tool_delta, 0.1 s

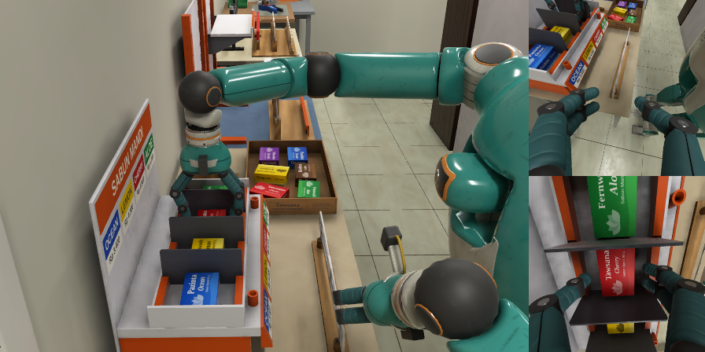R -107 525 849, 1 100 0, 100 -1 1, 71, tips 0 -45 145, 12 43 147, -12 43 146. L 139 480 547, -13 66 74, 98 -1 18, 49, tips 0 34 146, 12 -33 147, -12 -33 147. Base. Camera 683, 0 47 88, 100 1 0

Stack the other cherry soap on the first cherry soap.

R511504468500500509499t500501500i500499500m500499500 L500500500500500500501t500501500i500499500m500499500 B500500500
